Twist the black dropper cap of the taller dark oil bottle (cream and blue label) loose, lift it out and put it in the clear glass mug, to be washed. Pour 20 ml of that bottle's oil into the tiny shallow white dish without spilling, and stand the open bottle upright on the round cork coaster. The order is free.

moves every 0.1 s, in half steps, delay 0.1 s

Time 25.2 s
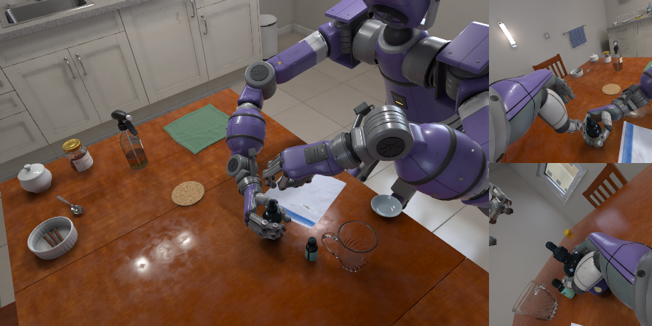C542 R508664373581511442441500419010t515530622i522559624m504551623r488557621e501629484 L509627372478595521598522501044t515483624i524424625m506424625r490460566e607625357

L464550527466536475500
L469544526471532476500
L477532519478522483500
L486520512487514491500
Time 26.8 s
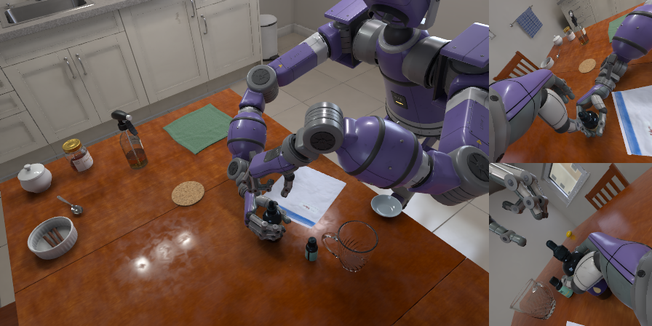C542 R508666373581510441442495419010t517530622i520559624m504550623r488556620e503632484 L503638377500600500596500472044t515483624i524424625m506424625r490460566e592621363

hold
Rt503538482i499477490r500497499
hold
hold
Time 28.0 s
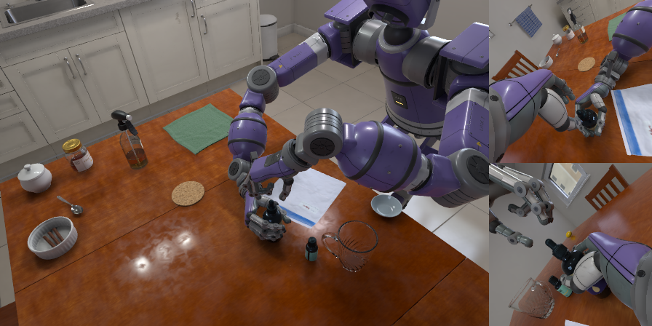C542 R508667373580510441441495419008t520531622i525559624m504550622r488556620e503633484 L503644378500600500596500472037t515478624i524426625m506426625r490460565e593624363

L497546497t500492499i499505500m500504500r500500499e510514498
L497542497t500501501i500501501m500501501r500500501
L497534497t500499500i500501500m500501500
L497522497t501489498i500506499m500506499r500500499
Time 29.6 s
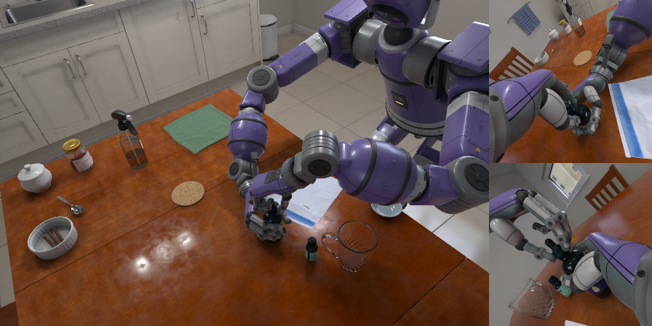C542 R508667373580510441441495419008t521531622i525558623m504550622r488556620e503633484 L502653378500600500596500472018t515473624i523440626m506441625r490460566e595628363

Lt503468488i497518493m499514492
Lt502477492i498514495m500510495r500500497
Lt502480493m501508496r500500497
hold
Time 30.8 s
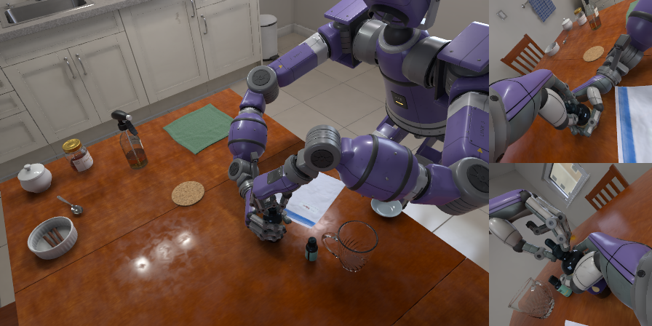C542 R509667373580510441441495419008t521531622i525558623m504550622r488556620e503633484 L502654378500600500600500496015t512471624i525441626m507441625r490458556e596629362

L499502499501476499500t508471488i496517492m499515492r499499500
L500502497501484499500
L500502497500492500500t511471488r500499500
Li496516493m498516492
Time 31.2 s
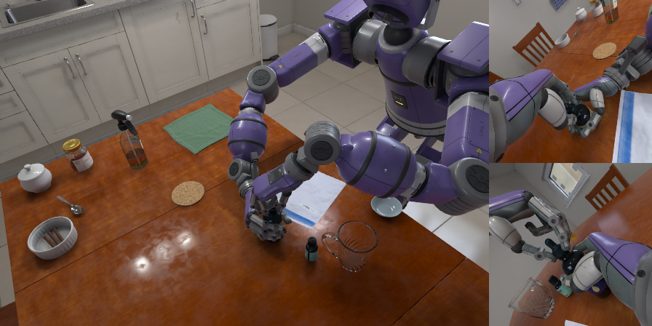C542 R509667373580510441441495419008t521531622i525558623m504550622r488556620e503633484 L503654378499600500600501508014t510470623i525442625m508440625r489457556e596629362

hold
hold
L500502500500492500500t513471488i495517493
L499500501500484500500
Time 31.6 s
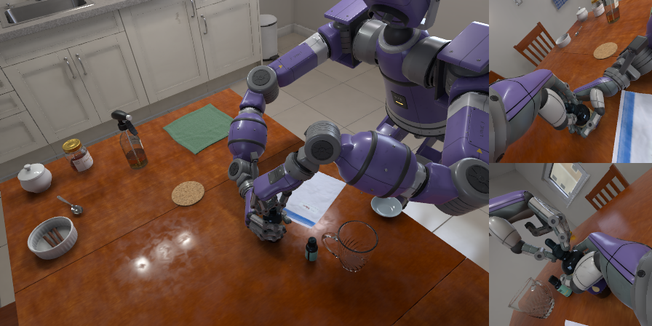C542 R508667373580510441441495419008t521531622i525558623m504550622r488556620e503633484 L503654378499600500599501511014t510470623i525442625m507440625r490457556e596629362

L499502501501480499500
L499502501501482499500
L500500500499488499500t516471488m498517491
hold
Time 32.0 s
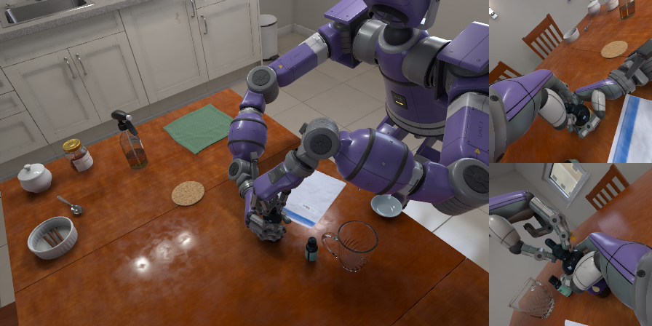C542 R508667373580510441442494419008t520531622i525558623m504550622r488556620e503633484 L503654378499600500598501522015t509470623i524441625m507440625r490457556e595630363

hold
L499502501501494499500t517471488i496519492
L497502503501488499500
L499500504501484499500
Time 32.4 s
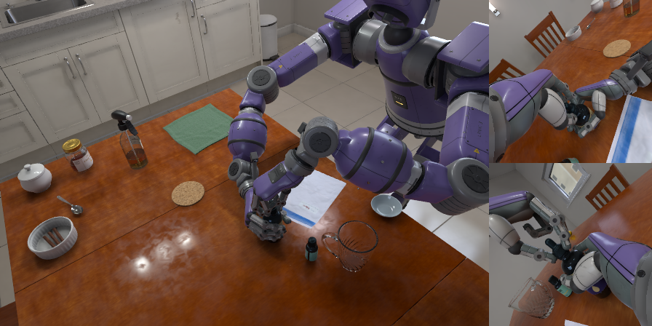C542 R508667373580510441441494419008t521531621i525558623m504550622r488556620e503633484 L502654378500600500597500526014t511470623i525441625m505441625r490457556e594630363

L499500504500486500500
L499502504500492500500t517470487m500516492
hold
R497522500
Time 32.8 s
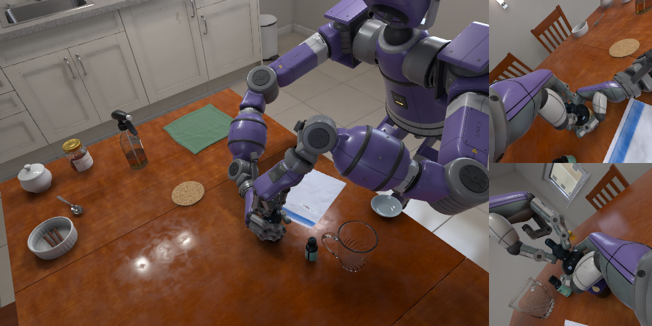C542 R508667373580510441441494419008t521531621i525558623m504550622r488556620e503633484 L502654378499600500595501532014t512470623i525441625m505440625r490457556e594630364

hold
L497500503501498499500
L497502503501492499500t517470487i495519491
L499502504500488500500
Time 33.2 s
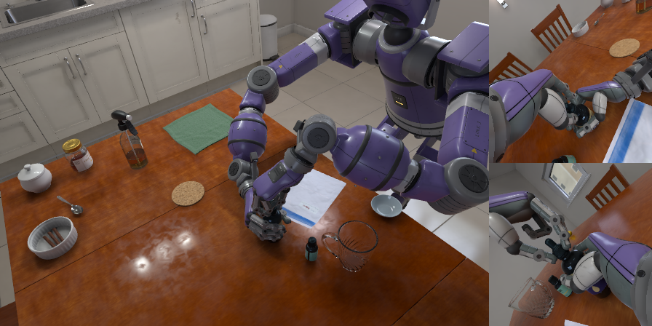C542 R508667373580510441442494419008t521531621i525558623m504550622r488556620e503633484 L502654378500600500594500534014t512470623i524441625m505440625r490457556e593630364

L499502504500486500500
L499502504501486499500
L499500504501490499500
hold
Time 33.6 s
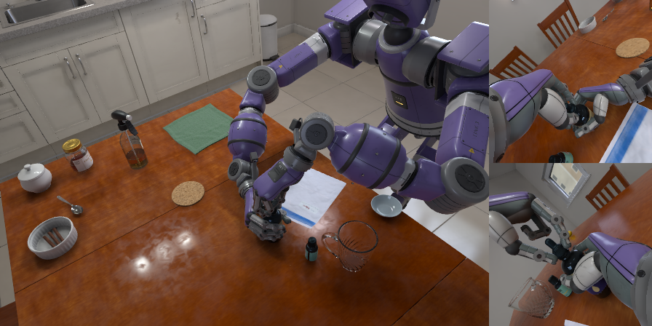C542 R508667374580510441442494419008t521531622i525558623m504549622r488556620e503633484 L502654378499600500591501542015t516471624i522440625m505441625r490457556e592630364

L497502506
Lt506472488m501513494
Rt500537483i495480492 Lt498478491i499520492m501508496
Lt492484495i500518494m501503499
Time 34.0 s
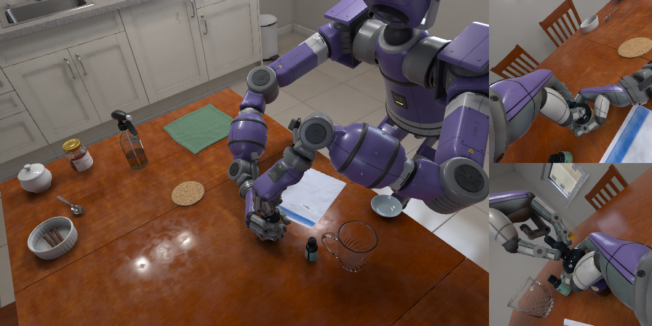C542 R508667374580510441441495420000t522535621i524553621m504546621r488554619e503633484 L502654378499600500590501543010t531467622i521438626m506446623r490457556e592630364

L499500507501498499500t490486496i500517494m500502499
R497518500 L499500504501484499500t489488496i499516494m500501499e493492502
R497520500 L500502503501466499500t491488496
L500502503501442499500t493488496i497515495
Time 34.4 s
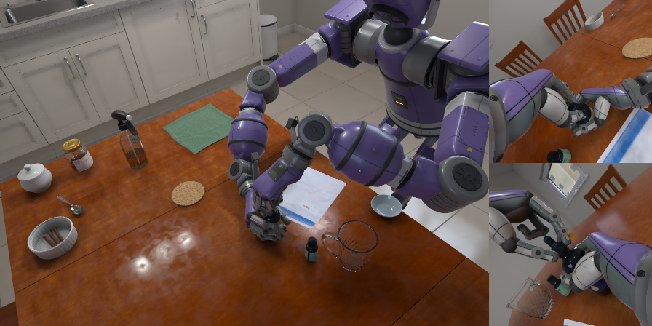C542 R509668373580510441441496420001t523534621i525554622m504546621r488554619e503633484 L502653378499600500584501554015t522470623i525439626m506442625r490457556e590629365

L499502501501424499500
R496520502 L497502500501416499500t498488497
L500502500500416497500i497513496e438490541
L499502501500414497500i497512496m500506498e439452534
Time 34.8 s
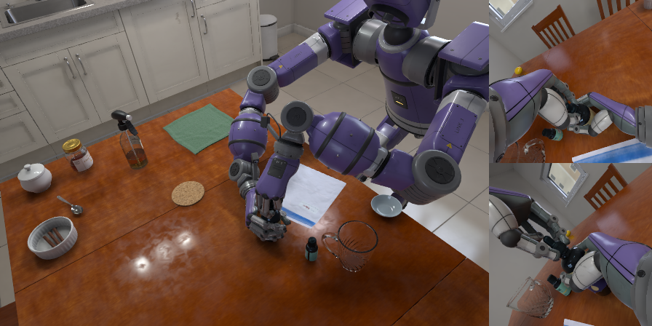C542 R509668373580511441441496419001t523535621i525554622m504546621r488554619e503633484 L502653379499600501539500592016t518472624i524440626m506441625r490457556e579629373

L499504501500416497500e449412524
L500504500499414499500e449392529
R497522500 L500502500500414497500i498511496e451404545
L500502497501412499500t500488496e450420558
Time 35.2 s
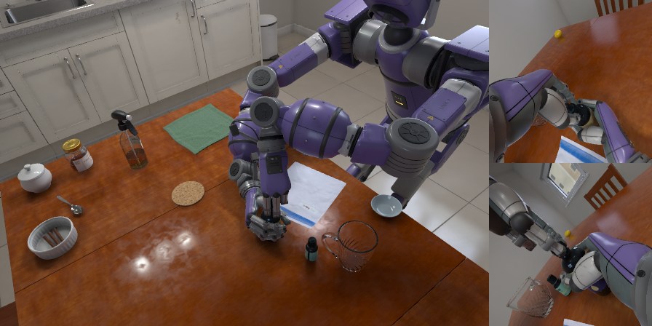C542 R509668373580511441441496419000t523535621i525554622m504546621r488554619e503633484 L502653379500600500476500597016t517472624i524440626m506441625r490457556e568609380

L499502499500416500500t499490498i498508497m500504499e451444566
L499502499500422500500t500496499i499503499m500501499e454466569
L499502499501436499500t500499500i500499500m500499500e463484564
L499502499501464499500t501500500i500498500m500498500
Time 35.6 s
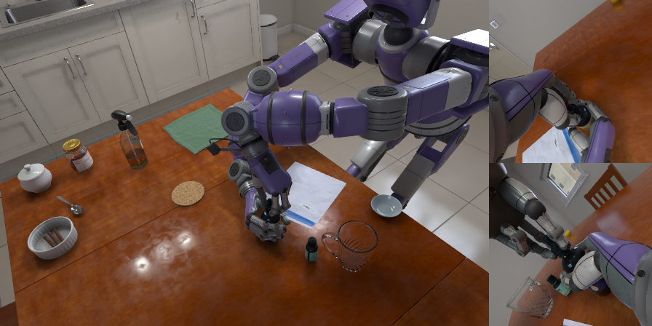C542 R508668373580511441441496419000t523535621i525554622m504546621r488554619e503633484 L502653378500600500427500569018t517474624i524440625m506441625r490457556e558601394

L499502499500488500500t501501500i500497500m500498500
L500502497500504500500t501502500i500497500m500497500
L499502499500520500500t500504500i500494500m500493500r500501502e509482484
L497502497500548500500t499504500i500493500m500493500r500501505
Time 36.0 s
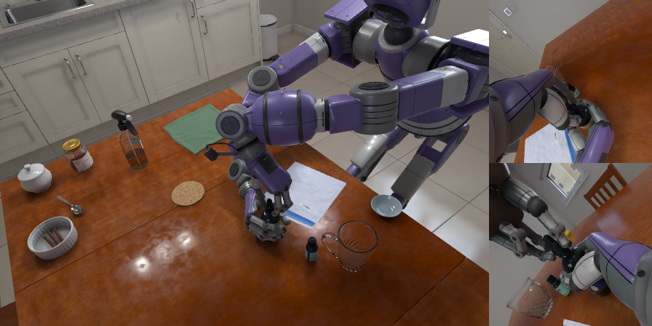C542 R508668373580510441441496419000t524535621i525554622m504546621r488554619e503633484 L502654379500600500428500569025t517476624i524436626m506437625r490457556e558599394

L499500499500574500500t498502500i500495500r500501505
L499500499500586500500t498499500m500497500r500501505
L499500499500588500500t499497500r500501505
L499502499500590500500r500501504e560472443
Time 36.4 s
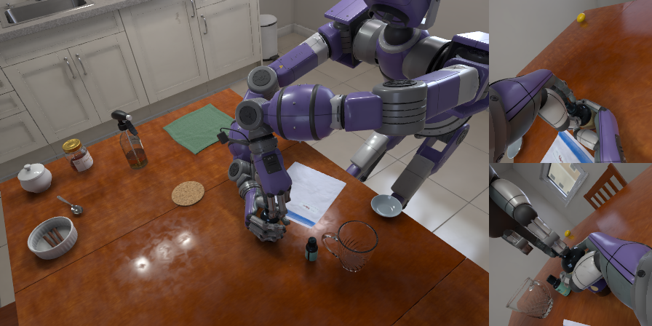C542 R508668373580510441441496419000t523535621i525554622m504546621r488554619e503633484 L502653379500600500480500598031t515477624i524431626m506431625r490459563e568593381

L499502499500592500500r500501503
L500502500501592499500
L499500499503590500500e568492449
L499500499501590501500
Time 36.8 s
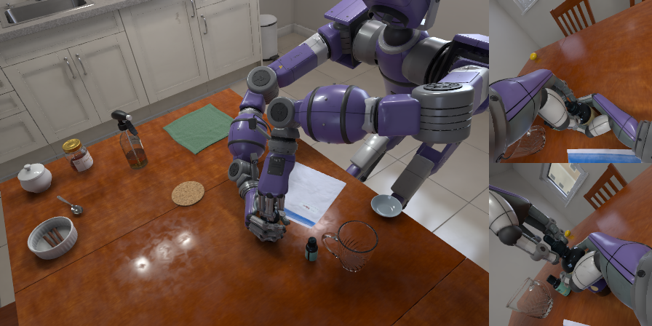C542 R508668373580510441441496419000t523535621i525554622m504546621r488554619e503633484 L502653379500600500547500588030t516476624i524431626m506431625r490460565e582590370

L499502499501592501500t499497500i500503500m500502500
L500504497501590499500t499495500i500506500m500504500
R499522501 L498502496501586499500e554516471
L499502499501572501500t500495500i500500499m500504500
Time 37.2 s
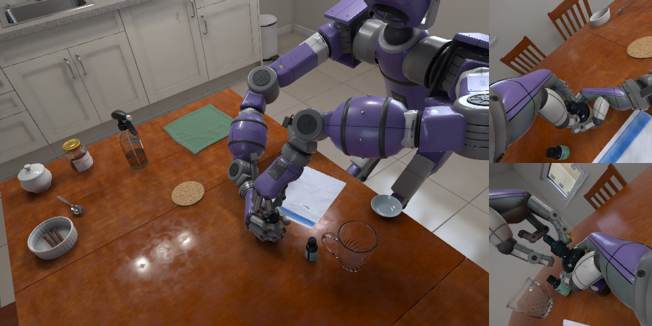C542 R508668373580510441441496419000t523535621i525554622m504546621r488554619e503633484 L503653379501600499592500539023t515472624i524433626m506434625r490460565e595593362

L499502499501552501500t500496500m500499500
L497502497503528500500t500496500
Lt500496500
Lt500496500i499500500
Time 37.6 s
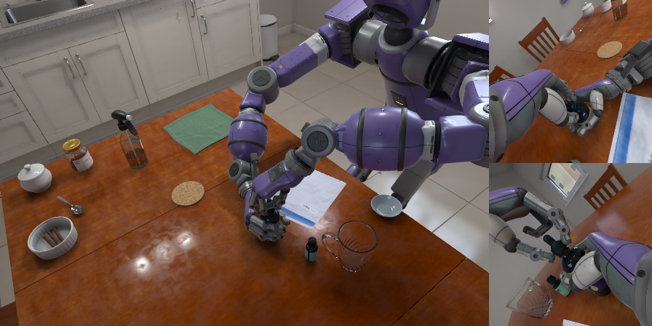C542 R508668373580511441441496419000t524535621i525554622m504546621r488554619e503633484 L503653379500600500599500515020t515467625i524431625m506433625r490460565e598595360

R500522503 L499502499t500498499m500501500
Lt501493498i499504500m500504499r500500499
Lt501488496i499507499m500507498r500500497
Lt502486495i499508498m500507497
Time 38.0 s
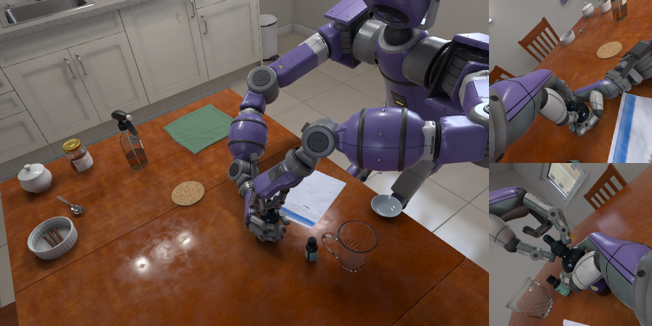C542 R508668373580510441441496419000t524535621i525554622m504546621r488554619e503633484 L503653379500600500599500515018t515466624i523432625m506434625r490460564e598595360

L497504497t502485495i499508498m500508497r500500497
Lr500500497
Lm500507498
Lr500499497
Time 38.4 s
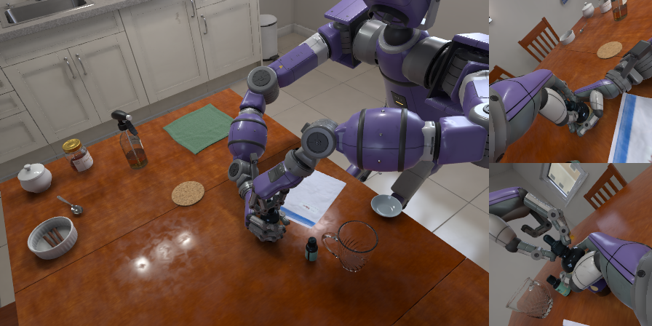C542 R508668373580510441441496419000t524535621i525554622m504546621r488554619e503633484 L503653379500600500599500515017t515466624i523433625m506435625r490460561e598595360

hold
Lr500499497
L497504500500490500500e493490505
L497504500500470500500
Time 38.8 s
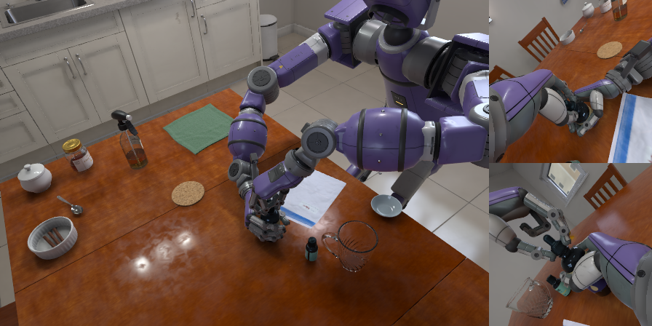C542 R508668373580511441441496419000t524535621i525554622m504546621r488554619e503633484 L503653379500600500598500518017t515466624i523433625m506435625r490458557e598594360

L499504499500444500500r500499498
L497504497501424499500
L497504497501414499500e445484531
L497502497499408499500
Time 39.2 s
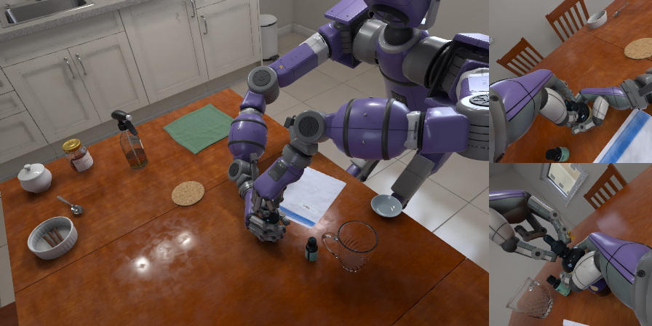C542 R508668373580510441441496419000t524535620i525554622m504546621r488554619e503633483 L502653379500600501577499564017t515466624i523433625m506435625r490457556e590591364

L497502497499406499500e431488546
L497504494499406499500
L498504493499406499500
L498504493499406499500t501484495i500505499m500504499r500499500e432512557
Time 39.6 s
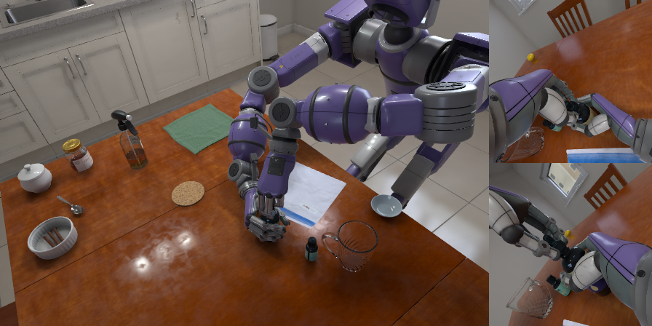C542 R508668373580510441441496419000t524535620i525555622m504546621r488554619e503633483 L502653379499600501518500598017t515467624i523434625m506437624r490457556e576591374

L500504494499406499500
R499524504 L500504494500408497500
L500504494500408497500
L501504493500410497500
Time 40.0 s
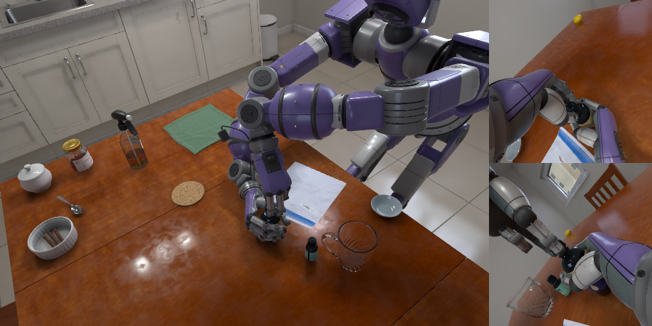C542 R509668373580511441441496419000t524535620i525555622m504546621r488554619e503633483 L502653379499600500452499587017t513467624i524435625m506436625r490456555e563596387

L501506493499430499500t502492498i499502499m500502499
L501506493499458499500t501500500i500499500m500501500
L501506496501480499500t501501500m500499500
L501506496501498499500t501500500i500497501m500498500
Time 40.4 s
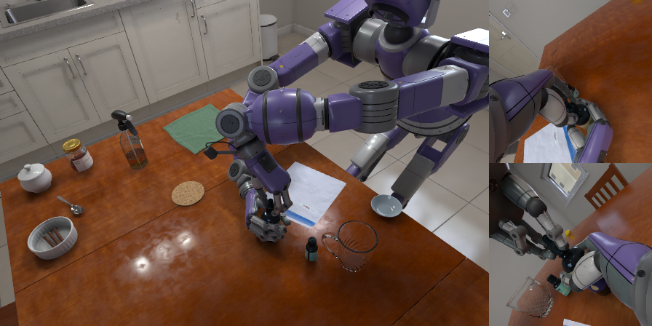C542 R508668373580511441441496419000t524535620i525555622m504546621r488554619e503633483 L502653379499600500424500565020t512471625i524435625m506436625r490456555e557601396

R497524503 L500504494500522500500t501500499i500497500m500497500e512484478
L498504496500552500500t501500499i500496500m500496500
L500504497501574499500t501501499
L500504497501588499500i501500500m500499500e552464440
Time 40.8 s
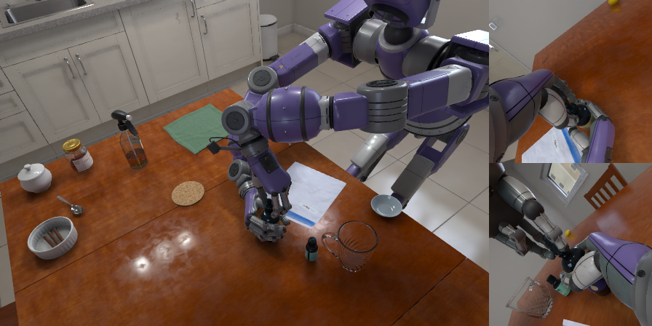C542 R508668373580511441441496419000t524535620i525554622m504546621r488554619e503633483 L502653379499600499449500586027t513473624i524431625m506432625r490456555e562596388

L500502497501594499500i500502500
L499502499501598499500
L499502499500596500500
R500522503 L499500499501594501500t500501500r500501501e571488443
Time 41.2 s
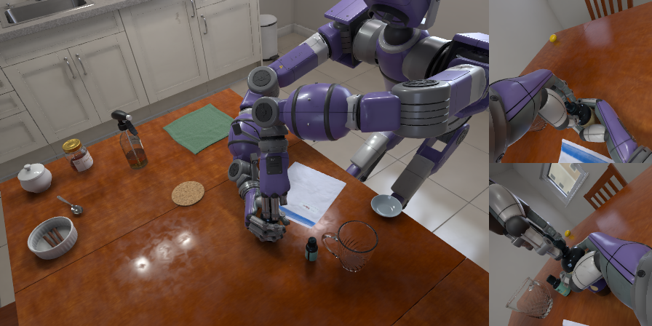C542 R508668373580511441441496419000t524535620i525554622m504546621r488554619e503633483 L502654378500600499518501598026t513473624i524432625m506432625r490456555e575591375

L499500499503594500500t501502500i500499500m500499500r500502505
L500502500501596499500r500503506e570500453
L499502499500596500500t501496500i500504500m500504500r500502509
L500502497501592501500t501496500i500504500
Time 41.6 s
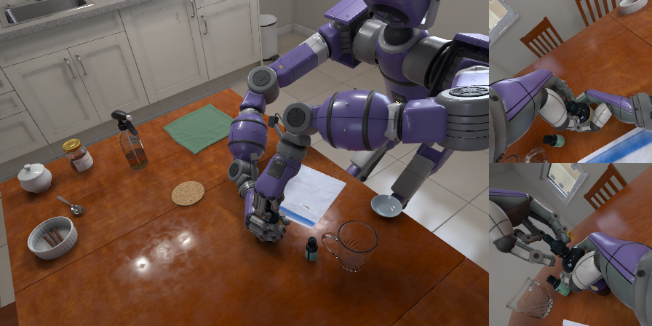C542 R508668373580511441441496419000t524535620i525554622m504546621r488554619e503633484 L502653379500600499579500562027t514474624i524432625m506432625r490460562e590591365

L500502497503582500500e552516472
L498502496503568500500t500497500i499499500m500499500
L497502497501542501500t500497500
L496502499501518501500
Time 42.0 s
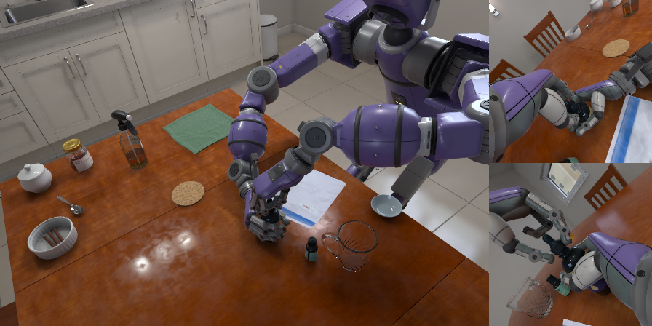C542 R508668373580511441441496419000t524535620i526554622m504546621r488554619e503633484 L503653379500600499599500517022t515470624i524432626m506434625r490460566e598594360

Lt500497500
L499502499t500497500
Lt500501500i500501500
L500502497501490499500t501495499i500504499m500503499r500500499
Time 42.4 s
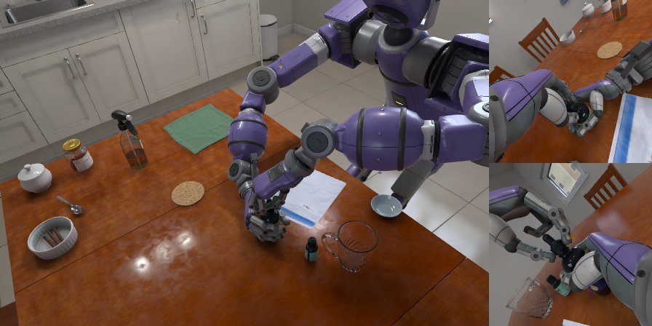C542 R508668373580510441441496419000t524535620i525554622m504546621r488554619e503633484 L502653379499600500599501515021t515468624i523432626m506433625r490460566e598594360

L497502497501470499500t501490497i500507499m500506498r500500497
L497502497500444500500t502486496i499508498m500508498e477480514
L499502499500424500500r500500497
L499502499500412500500t502486496i499508498r500500497
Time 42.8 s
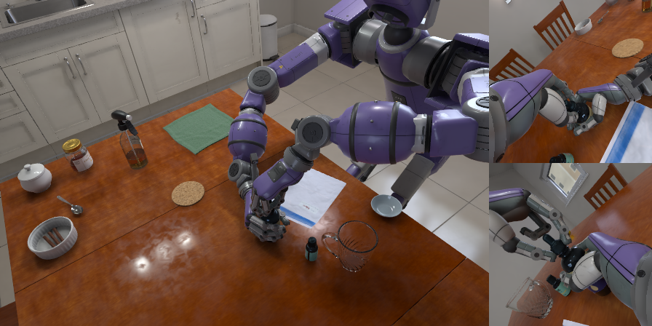C542 R508668373580511441441496419000t524535620i525554622m504546621r488554619e503633483 L502653379500600501586500551017t515467624i524434625m506436625r490460563e593591363

L497502497500410500500m500506498e438486538
L497502497499406499500r500499497
L497502497499406499500r500499497
L498502496500408500500e430504553
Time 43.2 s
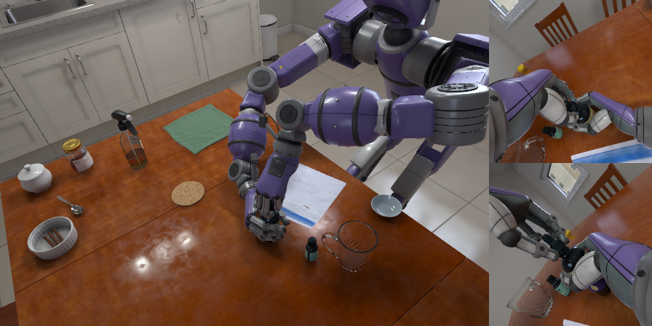C542 R508668373580511441441496419000t524535620i525555622m504546621r488554619e503633483 L502653379499600500535500594017t515468624i524435625m506437625r490459559e579590372

L498502496500406500500t502485495i498506498r500499497
L498502496499408499500
L498502496500408497500e438528560
R497524503 L498504493501410499500
